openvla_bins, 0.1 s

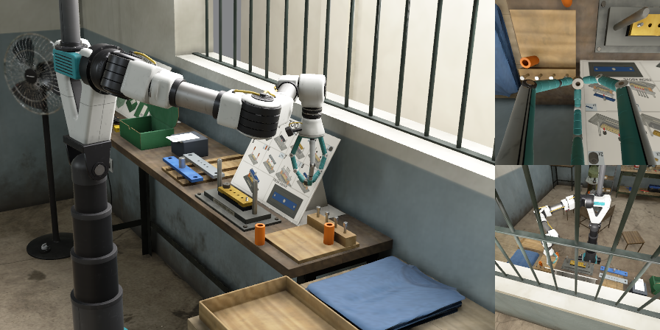R 189 47 2130, -1 94 34, -3 -34 94, 20, tips 0 -17 198, 16 9 199, -11 7 197. Base. Camera 916, 1 -94 -34

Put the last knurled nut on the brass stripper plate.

112 121 134 128 128 128 7 128 128 128 128 128 128 127 128 129 128 128 128
